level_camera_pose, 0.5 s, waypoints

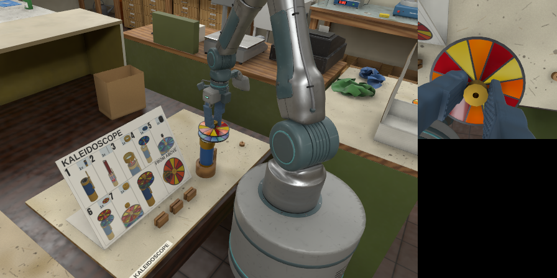R 59 627 1023, 0 100 0, 69 0 72, 24. Camera 849, 3 57 82, 100 -5 0
R515657506500600500569500572024

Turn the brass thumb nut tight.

R515657506499600500574501568035
